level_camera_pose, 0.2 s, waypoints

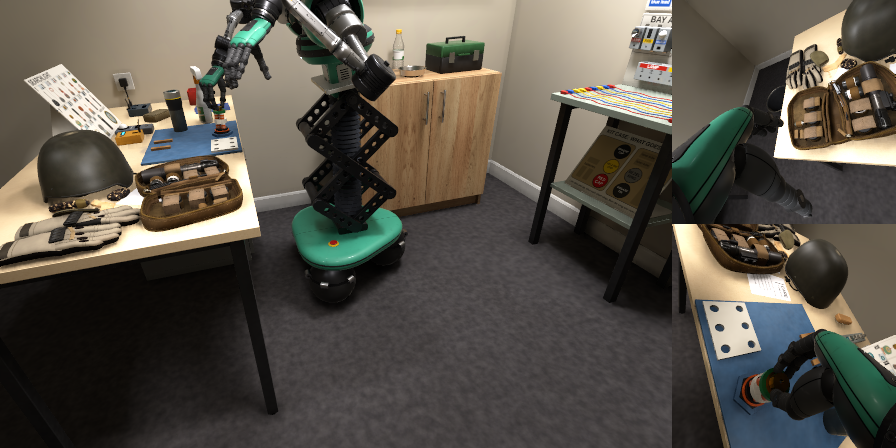R -457 339 1482, 1 100 -1, -52 0 -85, 19, tips 14 29 124, 24 62 125, 6 63 125, -10 42 56, -22 42 51. L -229 175 1039, 0 100 -1, 69 1 73, 96, tips 15 12 123, 21 -106 124, 4 -106 125, -12 -107 122, -28 -104 102. Base. Camera 1207, -3 51 86, 100 5 0
R386585620501600499448500415019t500500500i500500500m500500500r500500500l500500500 L443544510500600499569501573096t500500500i500500500m500500500r500500500l500500500 B500500500

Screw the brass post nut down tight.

R386585620501600500419500441004t503512497i499495499m500494498l501500500
